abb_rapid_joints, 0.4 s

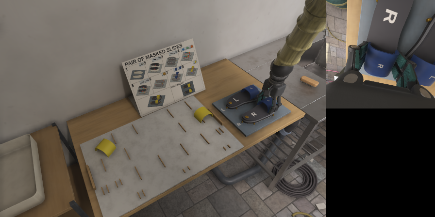R joints 160 34 -63 118 10 -23 -130, 283 -763 58, 0 0 -100, 79 -61 0, 70. Torso joints 650. Base. Camera 392 133 853, 33 -62 -71, -91 -41 -7
MoveAbsJ [159.5,34.4,-63.2,117.6,10.4,-23.4,-130.1], vmax, fine, tool0;
g_MoveTo 70.1;
Set_torso [650.0];
Set_base [0.0,0.0,0.0];

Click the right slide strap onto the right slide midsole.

MoveAbsJ [160.9,32.4,-64.1,117.8,10.0,-25.1,-129.7], vmax, fine, tool0;
g_MoveTo 61.1;
Set_base [0.0,0.1,0.0];
